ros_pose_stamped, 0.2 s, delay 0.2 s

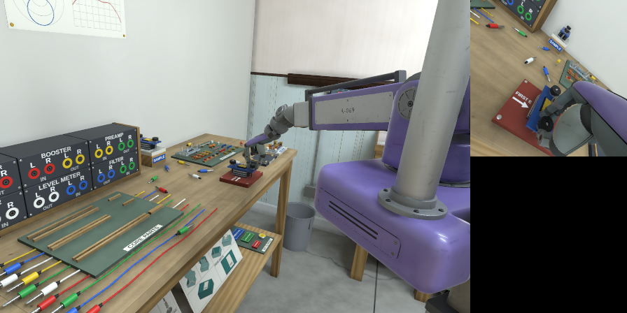R 666 72 68, -1 0 -100, 79 61 -1, 17, tips 15 32 122, 24 62 123, 6 65 123, -8 29 65, -17 31 57. Base. Camera -312 568 466, 87 -37 -32, -38 -92 5
pose: {position: {x: 0.6665, y: 0.0724, z: 0.0675}, orientation: {x: -0.439, y: -0.898, z: 0.002, w: 0.005}}
gripper: {position: 0.0169}
thumb: {thumb_x: 0.0145, thumb_y: 0.0317, thumb_z: 0.1218}
index: {index_x: 0.0244, index_y: 0.0621, index_z: 0.1228}
middle: {middle_x: 0.0065, middle_y: 0.0650, middle_z: 0.1226}
ring: {ring_x: -0.0079, ring_y: 0.0286, ring_z: 0.0647}
little: {little_x: -0.0170, little_y: 0.0310, little_z: 0.0570}
base: {forward: 0.0000, left: 0.0000, turn_left: 0.000}

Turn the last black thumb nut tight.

pose: {position: {x: 0.6661, y: 0.0736, z: 0.0676}, orientation: {x: -0.751, y: -0.660, z: 0.001, w: 0.002}}
gripper: {position: 0.0021}
thumb: {thumb_x: 0.0161, thumb_y: 0.0480, thumb_z: 0.1160}
index: {index_x: 0.0220, index_y: 0.0540, index_z: 0.1211}
middle: {middle_x: 0.0061, middle_y: 0.0567, middle_z: 0.1196}
ring: {ring_x: -0.0086, ring_y: 0.0292, ring_z: 0.0634}
little: {little_x: -0.0167, little_y: 0.0308, little_z: 0.0578}
